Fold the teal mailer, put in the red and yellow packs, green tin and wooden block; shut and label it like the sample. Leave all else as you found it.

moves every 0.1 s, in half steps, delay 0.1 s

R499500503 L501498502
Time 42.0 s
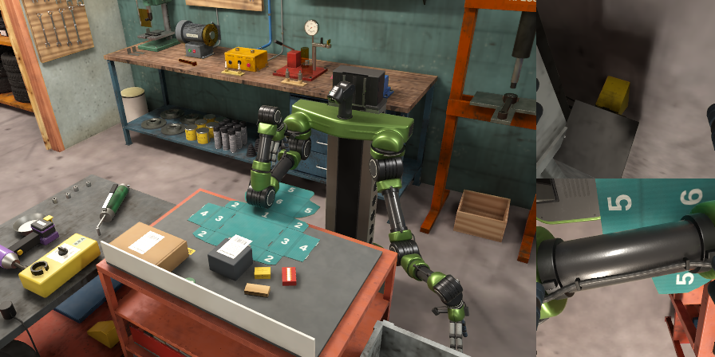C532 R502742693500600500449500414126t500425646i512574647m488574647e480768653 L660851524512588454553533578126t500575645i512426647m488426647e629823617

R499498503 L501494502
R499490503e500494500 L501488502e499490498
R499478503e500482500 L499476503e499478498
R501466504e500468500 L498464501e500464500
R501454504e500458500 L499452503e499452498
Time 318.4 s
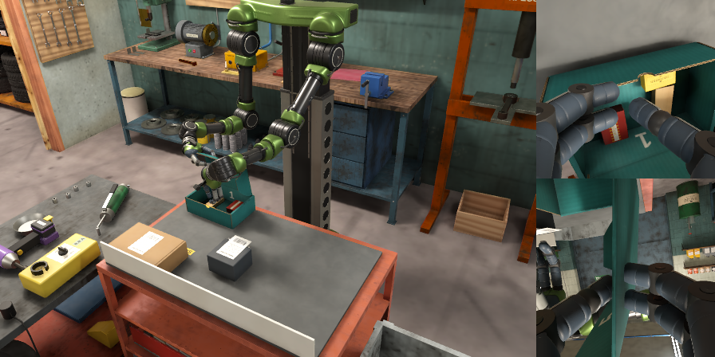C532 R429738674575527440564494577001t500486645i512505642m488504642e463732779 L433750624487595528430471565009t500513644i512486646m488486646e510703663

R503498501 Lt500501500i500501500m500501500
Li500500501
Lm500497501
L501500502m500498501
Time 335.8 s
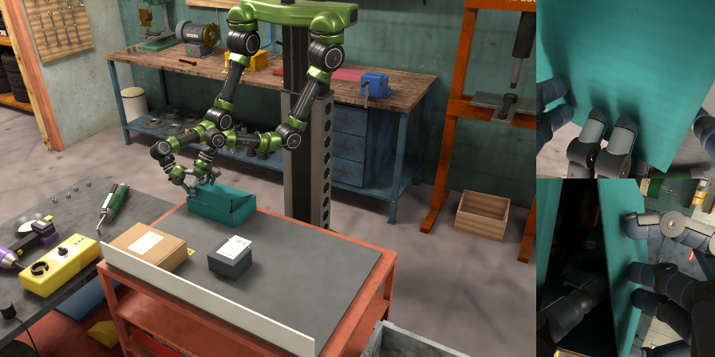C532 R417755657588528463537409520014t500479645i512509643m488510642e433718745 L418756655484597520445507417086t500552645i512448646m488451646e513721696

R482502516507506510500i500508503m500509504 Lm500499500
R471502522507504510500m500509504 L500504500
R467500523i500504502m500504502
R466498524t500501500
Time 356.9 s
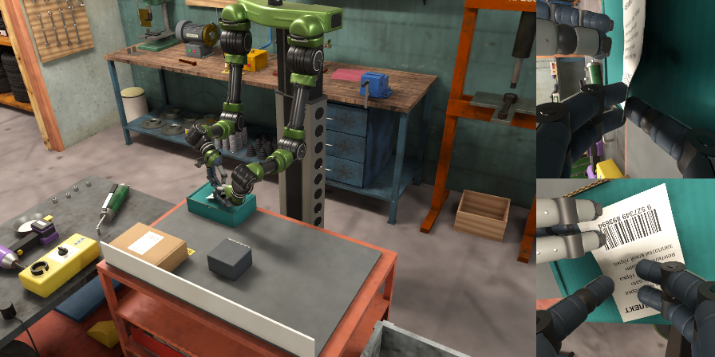C532 R438753653521593469432537564017t500482646i512516647m488516647e446728760 L437757638436543563531590470000t500506644i512494646m488494646e515727680

Lt500494498i500506497m500507497
R501498502
hold
L501498504
hold
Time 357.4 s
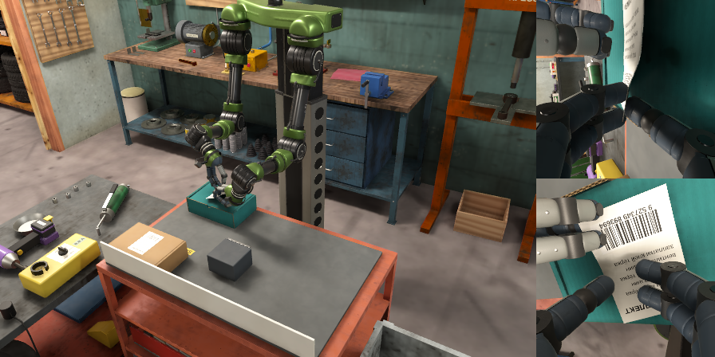C532 R438753653521592468432537563017t500482646i512516647m488516647e446728760 L437757638436543563531590470000t500507645i512494646m488494646e515727680

hold
hold
R501514502
R501528502
R501540504
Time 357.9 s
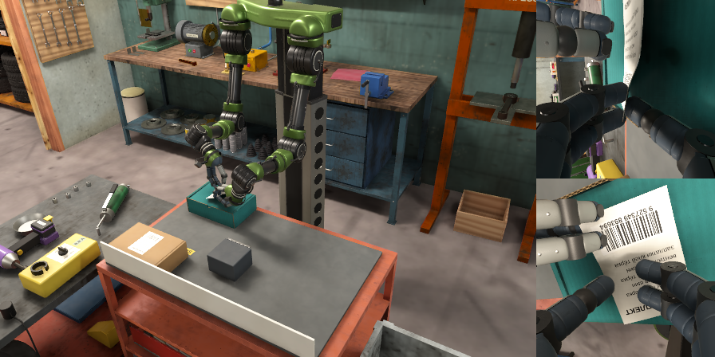C532 R438753653521592468432537563017t500482646i512516647m488516647e446728760 L437757638436543563531590470000t500507645i512494646m488494646e515727680

R501542502
R501538502
R501532502
hold
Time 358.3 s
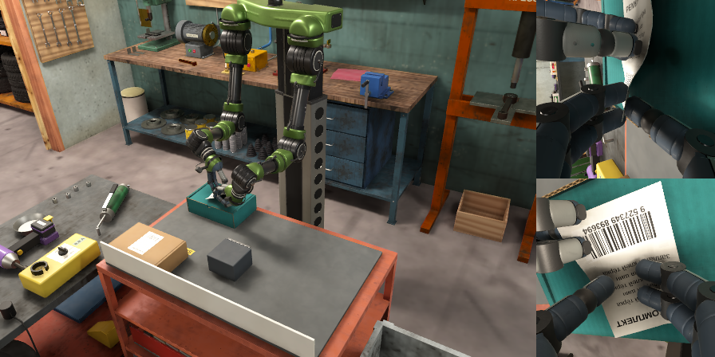C532 R438759653521592468432537563016t500482646i512516646m488515646e447728761 L437757638436543563531590470000t500507645i512494646m488493646e515727680

R501518504 Lt500492496i500505498
Ri500504502m500505503 Lt500490496i500505498m500509496
Ri500505502m500507503 Lt500489494i500506497
Ri500506503m500508504 Lt500488494m500510495
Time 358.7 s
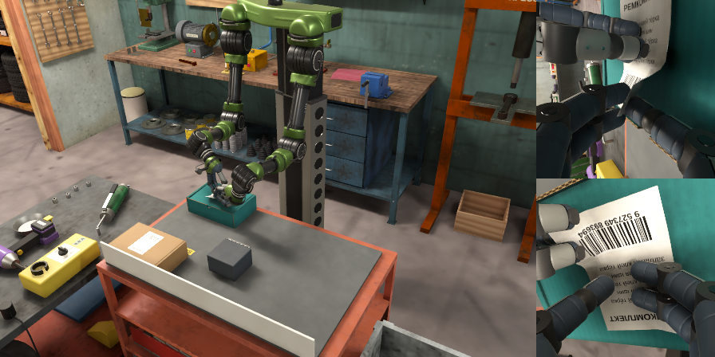C532 R438761653521592468432537563012t500482646i512512645m488511644e447728761 L437757638436544563531590470000t500508645i512495646m488493646e515727680

Ri500507503m500510504 Li500507497
Ri500508504m500511505 L500494500t500494498i500503499m500505498
Ri500509504m500512505 L500490500497500499500t500500501i500499500m500500501
R505512503i500510504m500513505 L502484499t500502500i500498500m500498500
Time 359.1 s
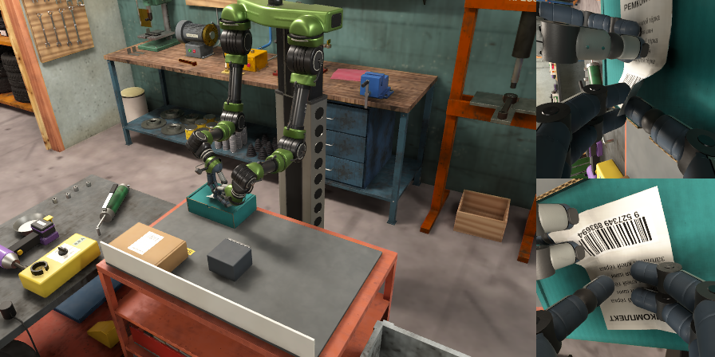C532 R438761653521592468432537563012t500482646i512513645m488511644e447728761 L437757638436544563531590470000t500508645i512496646m488494646e515727680

Rm500514505 L502484499t500502499i500497500m500496500
Ri500510504m500515505 L502486499499500498500t500502499i500496500m500495500
Lt500504498i500491500m500491500
Ri500511503m500516504 Lt500507498i500487501m500489501
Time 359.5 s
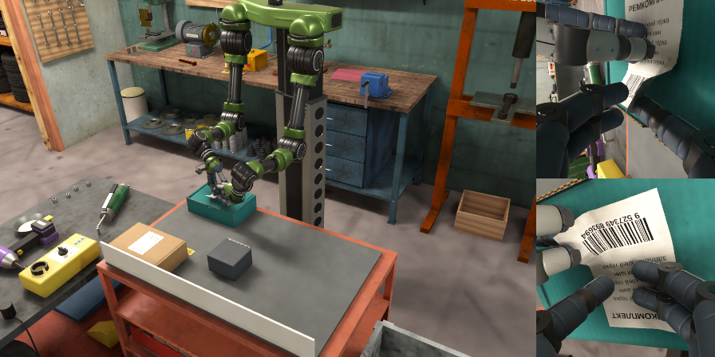C532 R438761653521592468432537563014t500482646i512514646m488512645e447728761 L437756638436545563532589469006t500515647i512493646m488491646e515727680

Ri500511503 Lt500507497
R504514505500500500500m500517505 L500496494
Ri500511503m500517505 L498498486497500499500
Ri500511503m500518505 L496498480
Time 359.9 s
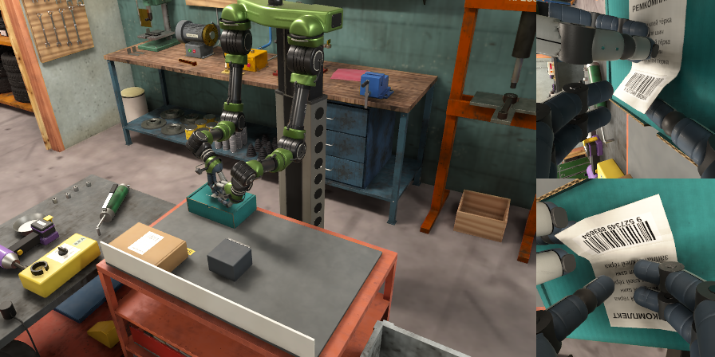C532 R438761652521592468432537563015t500482646i512515646m488513645e447728761 L437755638436545563532589469027t500525645i512481647m488481647e515727680

Rm500519505 L493498473t500497499
Ri500511503 L494496468497498499500t500495499
Rm500520505 L493496466t500493499
Ri500511503 L495496472t500492499
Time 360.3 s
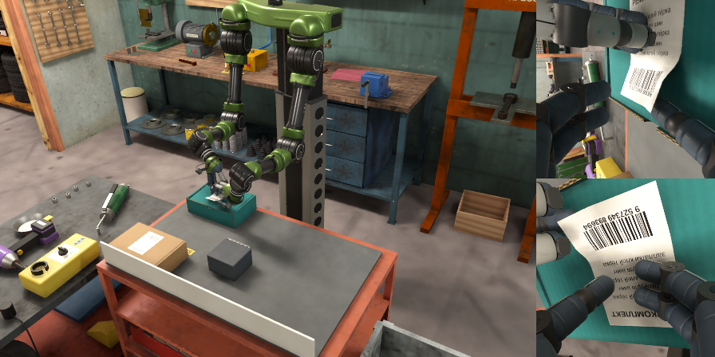C532 R438761652521592467432538563015t500482646i512516647m488513645e447728761 L436755635436545562533589469030t500528645i512480647m488480647e513726677

Rm500521506 L496496480497500499500t500491498
Rm500522506 Lt500491498
hold
R502516508m500523505 L500494494t500492498
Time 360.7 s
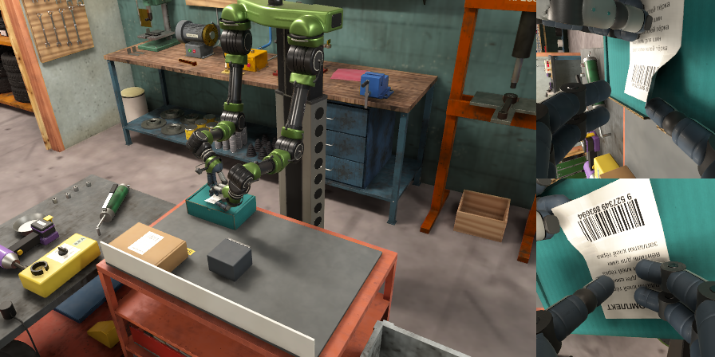C532 R438760652521592467432538563016t500482646i512517647m488514646e447728761 L436756633437546562534589469027t500524646i512480647m488480647e512725675

Ri500510502m500523505 Lt500492498
Rm500524505
L503496491
Rm500525505 L505496488
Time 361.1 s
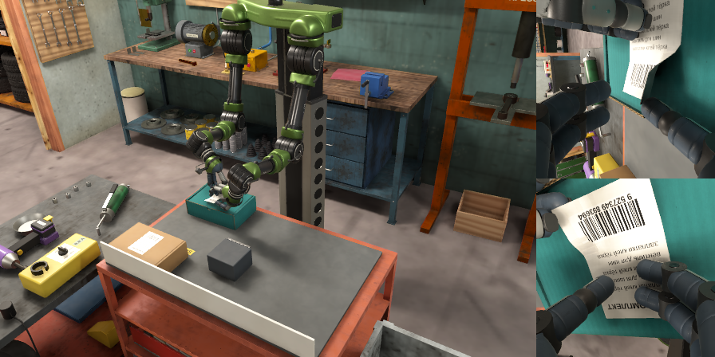C532 R438760652521592467432538563016t500482646i512517647m488514646e447728761 L436756632437546562534589468024t500521646i512480647m488480647e512725675

L508498485t500498499
Rm500525505 L509500489t500504501
Ri500508502m500526505 L509500489
L507500489t500504501
